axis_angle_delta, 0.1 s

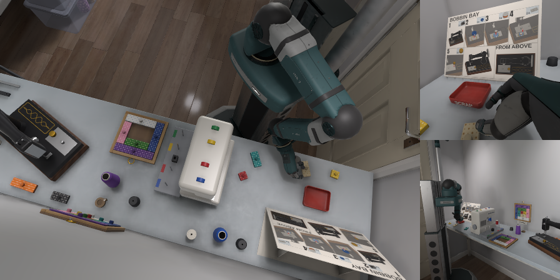R 34 404 56, -52 54 -66, 72 69 0, 13, tips 15 27 124, 15 67 125, 6 43 74. Base. Camera 543 374 1141, -21 -26 -94, -85 53 5

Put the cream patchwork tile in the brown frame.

position: -0.4 0.0 0.0; rotation: -0.02 -0.05 1.00 0.5; gripper: 1.3; thumb: 0.0 0.0 0.0; index: 0.0 0.0 0.0; middle: 0.0 0.0 -0.1
base: 0.0 0.0 0.0
